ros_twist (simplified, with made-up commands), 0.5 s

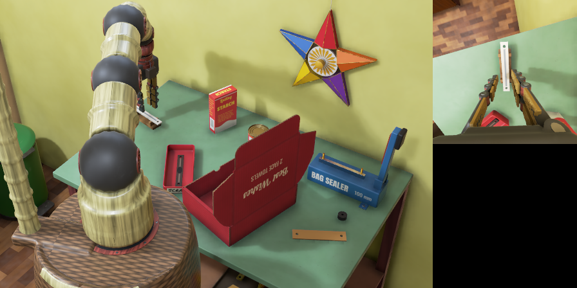R 802 212 84, -1 0 -100, 85 -53 -1, 34. Base. Camera -898 -463 1425, 74 19 -64, 24 -97 -1

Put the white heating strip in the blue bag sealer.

twist: {linear: {x: 0.015, y: 0.021, z: -0.061}, angular: {x: 0.00, y: 0.00, z: 0.02}}
gripper: {position: 0.034}
cmd_vel: {linear: {x: 0.000, y: 0.000}, angular: {z: 0.000}}
